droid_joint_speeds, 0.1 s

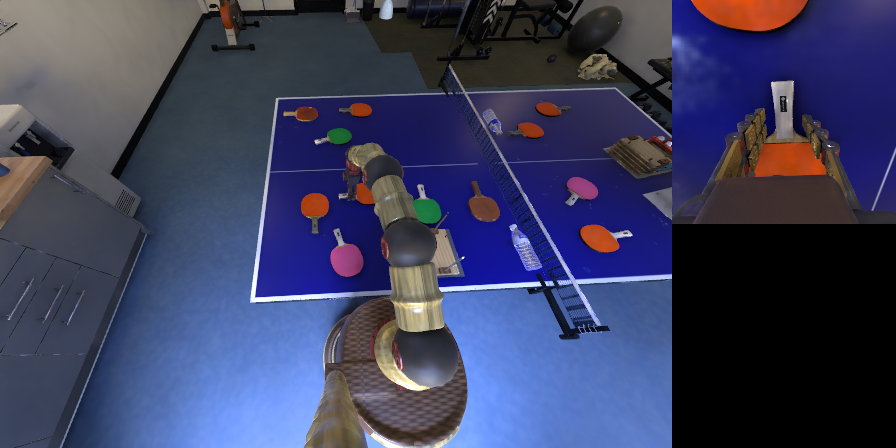R joints -5 67 18 46 2 49 -94, 804 72 37, 0 3 -100, 99 12 0, 56. Torso joints 324. Base. Head -3 60. Camera 49 189 1038, 49 -3 -87, -5 -100 0

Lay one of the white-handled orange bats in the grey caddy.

[0.00, 0.05, -0.01, -0.04, 0.00, 0.00, 0.00, 0.58, 0.000, 0.000, 0.000, 0.00, 0.00, 0.00]
